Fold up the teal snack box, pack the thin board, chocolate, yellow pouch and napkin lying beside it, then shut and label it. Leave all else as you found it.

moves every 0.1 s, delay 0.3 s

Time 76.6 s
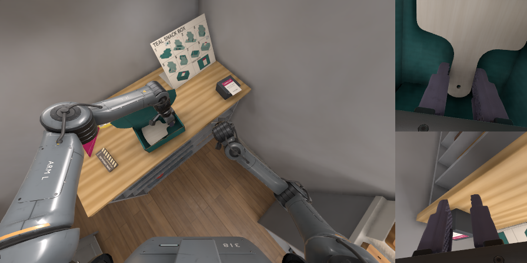C569 R532665327512583554401512505026e590640238 L459686337500600500442500581031e418582288 E500569

hold
hold
L500499500500500500540
L500499500500500500540
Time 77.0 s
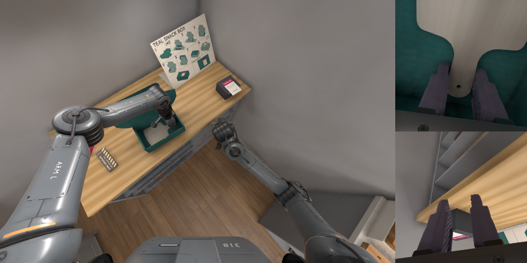C569 R532665327512583554401512505026e590640238 L459693338500600501442499581031e419585288 E500569

L500500500500500500540
L500500500500500500540
L500500500500500500540
L500500500500500500530
hold
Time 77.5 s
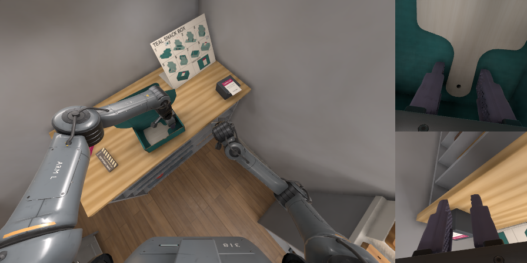C569 R532665327512583554401512505026e590640238 L459693338500600501442499581049e419585288 E500569

hold
hold
hold
L500497500
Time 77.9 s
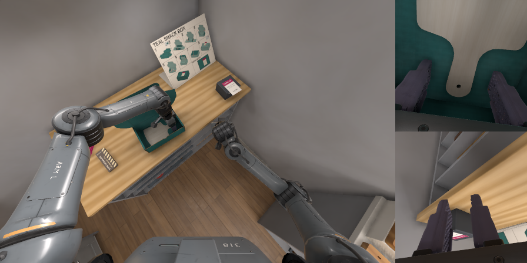C569 R532665327512583554401512505026e590640238 L459693338500600501442499581079e419585288 E500569

L500482500e495486502
L500466500e490476502
L499459500
L498459499499499500500
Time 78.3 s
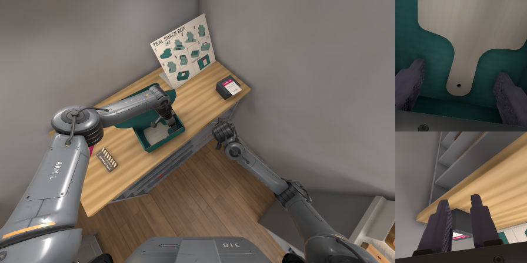C569 R532665326512583554401512505026e590640238 L459691337500600501442500581086e419585288 E500569

L491462494499494500500
L481467488500488500500
L466482480500481500500
L455495473499475500500e454498477
